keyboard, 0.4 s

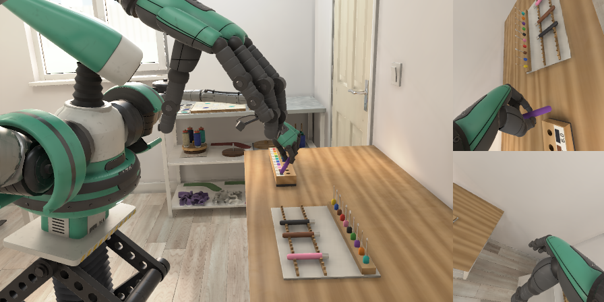R -13 88 410, 0 100 0, 97 0 -26, 96, tips 15 -12 123, 21 106 124, 4 106 125, -13 107 122, -28 104 102. L 185 407 1271, 23 89 39, -60 -19 78, 2, tips 15 -35 124, 16 -59 125, 7 -45 63, -10 -42 56, -22 -42 51. Base. Camera 522, -1 28 96, 100 5 0

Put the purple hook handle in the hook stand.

L> d3 r2 w49 i8 q8 l12 x2
